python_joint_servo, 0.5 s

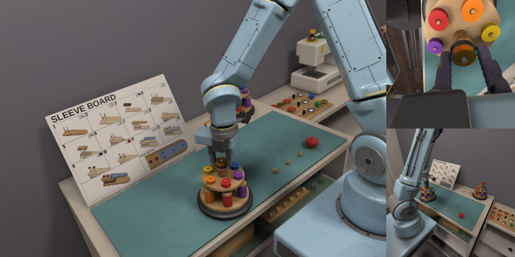R joints 12 27 55 133 -50 44 -55, 359 186 154, 0 -1 -100, 90 43 -1, 35. Torso joints 505. Camera -135 595 645, 72 -47 -51, -60 -79 -12
arm.servo_j([0.213, 0.478, 0.956, 2.316, -0.870, 0.768, -0.961])
arm.gripper.move(0.035)
torso.move(0.505)

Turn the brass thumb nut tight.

arm.servo_j([0.234, 0.493, 0.980, 2.312, -0.904, 0.784, -1.098])
arm.gripper.move(0.000)
